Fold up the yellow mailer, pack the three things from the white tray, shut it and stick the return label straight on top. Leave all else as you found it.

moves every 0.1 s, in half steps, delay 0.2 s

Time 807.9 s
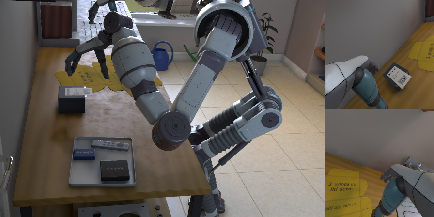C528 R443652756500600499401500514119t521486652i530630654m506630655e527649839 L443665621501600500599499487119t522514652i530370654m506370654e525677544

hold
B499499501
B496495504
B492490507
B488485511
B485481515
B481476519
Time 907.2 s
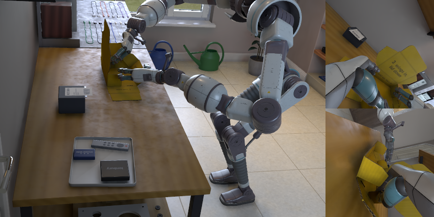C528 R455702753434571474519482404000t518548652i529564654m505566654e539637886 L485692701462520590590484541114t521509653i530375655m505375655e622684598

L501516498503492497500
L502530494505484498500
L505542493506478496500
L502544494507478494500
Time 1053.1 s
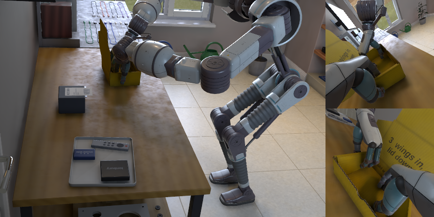C528 R466708740500600499420499440044t520525653i530590655m506590655e518625864 L471708702498600507528507404021t522458651i530418654m506417653e566650608

Ri500499500 Lt501492498i500511497m500504499
Rt503503501 Lt501490497i500512497m500505499
Lt501489497i500513497m500506499
Ri499499500 Lt501488497i499514497
Rt503503500 Lt501487496i499514496
Ri499498500 L498506495
Lt501485495i500515496m501506498
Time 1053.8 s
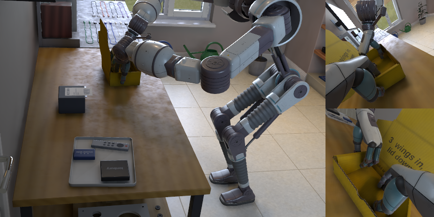C528 R466708740501600499420500440043t520526654i530590655m506590655e518625863 L471707703498600507528507404019t522458652i530419655m506418654e566649608

hold
Rt504504500 Lt502484494i500516495
hold
L498504495504498500500t502482493i499517494m500507497
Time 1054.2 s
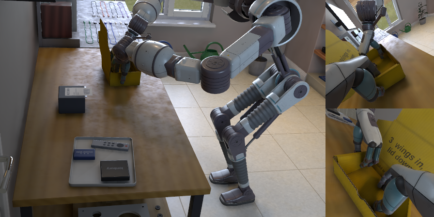C528 R466708740500600499420500439043t520526654i530590655m506590655e518625863 L471707702498600507528508404018t522457652i530419655m506418654e566650608

Rt504504500i499497500 L498500493510500502500
Rt504504499 L498498493512500502500t502481493i499518494m500508497
L498498495509500503500t502480493i500519494m500509497
Rt504505499
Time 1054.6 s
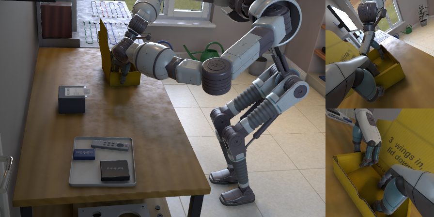C528 R465708740500600499420500440043t521525654i530589655m506590655e518625863 L471708702497599513528513405014t522455651i530421654m506420653e568652607

L498496499t502479492i500517494m500507498
Lt503478491i499516494m500506498
Ri500499500 Lt503477491i499515495m500505499
Lt503477491i499514495
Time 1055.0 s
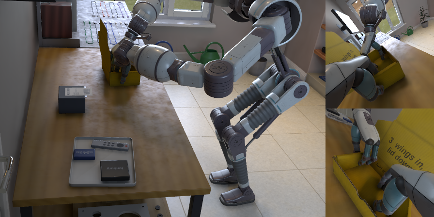C528 R465708740500600499420499440042t522527653i529589655m506590655e518625864 L471708701496599514528515405004t522452650i530428653m506427652e570653606

Rt502504500 Lt503476490i500515495m500505499
R500502504i501499500 L497500503t503473489i500517494m500506498
R500458504 L497504503t504472488i500518493m500507498
R501412503t499500500e503452510 L499506502t504472487i499520492m501508497
R503380499500502500500t498497500i500501500e504440508 L503506499t504471487i498521492m501509497
